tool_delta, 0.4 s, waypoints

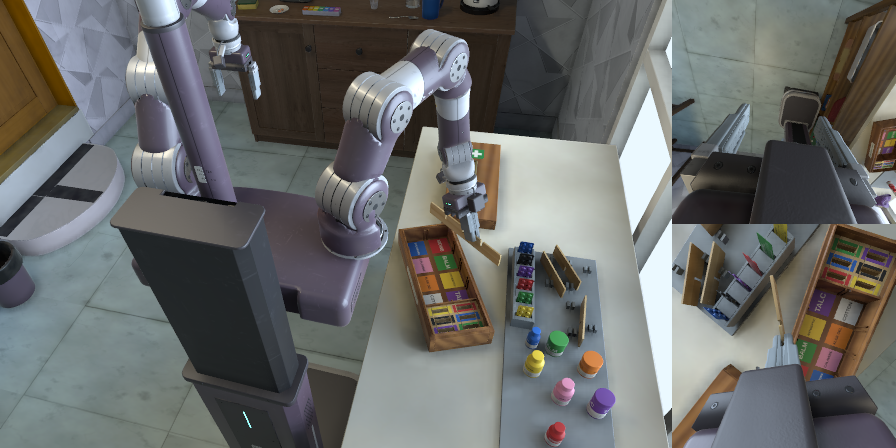R 266 915 829, 22 92 -33, -82 -1 -58, 3. L -310 707 1198, 0 100 0, 96 0 -28, 94. Base. Camera 1045, -5 72 69, 100 7 0

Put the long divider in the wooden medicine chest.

R483584514478500550497 L500500500500500500500 B500500500
